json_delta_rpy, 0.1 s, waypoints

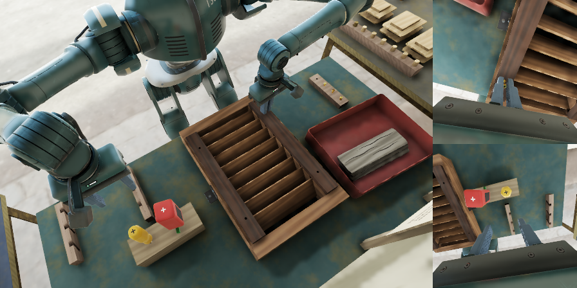R 446 -360 277, -1 0 -100, 0 -100 0, 56. L 345 102 100, 0 0 -100, 9 -100 0, 8. Base. Camera 708 -236 743, -46 19 -87, 51 86 -8

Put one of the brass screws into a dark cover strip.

{"right": {"position": {"x": -0.1, "y": 0.0, "z": -0.2}, "rotation": {"roll": -0.2, "pitch": -0.3, "yaw": -0.2}}, "left": {"position": {"x": 0.1, "y": -1.0, "z": -7.7}, "rotation": {"roll": 0.5, "pitch": 0.0, "yaw": -0.5}, "grip": 0.00}, "base": {"forward": 0.2, "left": 0.8, "turn_left": 0.0}}
